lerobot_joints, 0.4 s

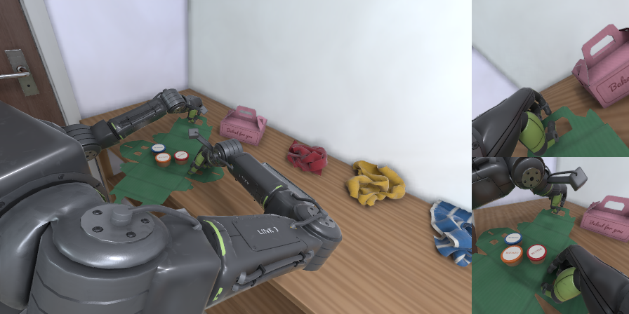R joints 62 34 -80 97 -114 41 -131, 487 11 16, -24 48 -84, 91 40 -3, 11, tips 15 27 125, 15 63 125, 7 44 74, -10 40 66, -22 39 59. L joints 47 8 -30 69 -9 -60 41, 717 155 61, 38 8 -92, -90 -17 -39, 5, tips 17 -33 107, 18 -60 108, 7 -45 63, -10 -42 56, -22 -42 51. Torso joints 368. Base. Camera -2 -341 540, 73 30 -61, 46 -88 12
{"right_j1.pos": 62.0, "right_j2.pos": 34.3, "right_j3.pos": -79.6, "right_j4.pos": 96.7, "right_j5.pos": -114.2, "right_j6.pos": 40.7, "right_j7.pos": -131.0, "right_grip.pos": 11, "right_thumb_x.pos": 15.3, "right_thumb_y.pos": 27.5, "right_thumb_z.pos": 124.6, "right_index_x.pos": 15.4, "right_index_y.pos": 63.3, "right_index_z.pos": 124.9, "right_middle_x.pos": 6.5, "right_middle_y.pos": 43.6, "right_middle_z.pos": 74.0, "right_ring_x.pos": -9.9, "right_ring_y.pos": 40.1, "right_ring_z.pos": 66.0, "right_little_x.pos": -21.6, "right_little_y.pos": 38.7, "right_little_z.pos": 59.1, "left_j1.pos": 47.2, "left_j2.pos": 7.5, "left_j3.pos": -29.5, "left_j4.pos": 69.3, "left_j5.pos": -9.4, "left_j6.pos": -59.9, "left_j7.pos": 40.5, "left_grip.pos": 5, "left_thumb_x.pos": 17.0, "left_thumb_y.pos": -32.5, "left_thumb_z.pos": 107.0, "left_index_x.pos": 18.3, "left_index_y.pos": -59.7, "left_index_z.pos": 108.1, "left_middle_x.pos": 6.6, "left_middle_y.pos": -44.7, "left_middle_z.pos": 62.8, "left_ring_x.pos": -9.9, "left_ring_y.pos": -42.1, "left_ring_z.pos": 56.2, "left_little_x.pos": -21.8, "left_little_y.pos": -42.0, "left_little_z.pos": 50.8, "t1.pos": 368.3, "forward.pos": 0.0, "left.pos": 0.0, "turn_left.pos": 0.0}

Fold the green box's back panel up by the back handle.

{"right_j1.pos": 61.8, "right_j2.pos": 34.1, "right_j3.pos": -79.8, "right_j4.pos": 96.2, "right_j5.pos": -114.2, "right_j6.pos": 40.7, "right_j7.pos": -131.3, "right_grip.pos": 15, "right_thumb_x.pos": 15.5, "right_thumb_y.pos": 27.9, "right_thumb_z.pos": 123.7, "right_index_x.pos": 14.4, "right_index_y.pos": 71.4, "right_index_z.pos": 125.9, "right_middle_x.pos": 5.9, "right_middle_y.pos": 43.5, "right_middle_z.pos": 74.1, "right_ring_x.pos": -10.1, "right_ring_y.pos": 40.2, "right_ring_z.pos": 66.4, "right_little_x.pos": -21.4, "right_little_y.pos": 38.6, "right_little_z.pos": 59.3, "left_j1.pos": 39.5, "left_j2.pos": 12.8, "left_j3.pos": -35.1, "left_j4.pos": 86.0, "left_j5.pos": -24.7, "left_j6.pos": -56.9, "left_j7.pos": 53.3, "left_grip.pos": 0, "left_thumb_x.pos": 18.5, "left_thumb_y.pos": -44.4, "left_thumb_z.pos": 100.1, "left_index_x.pos": 20.9, "left_index_y.pos": -47.0, "left_index_z.pos": 101.2, "left_middle_x.pos": 6.6, "left_middle_y.pos": -44.8, "left_middle_z.pos": 62.7, "left_ring_x.pos": -10.4, "left_ring_y.pos": -41.7, "left_ring_z.pos": 56.7, "left_little_x.pos": -21.4, "left_little_y.pos": -42.1, "left_little_z.pos": 50.6, "t1.pos": 368.6, "forward.pos": -0.1, "left.pos": 0.1, "turn_left.pos": 0.0}
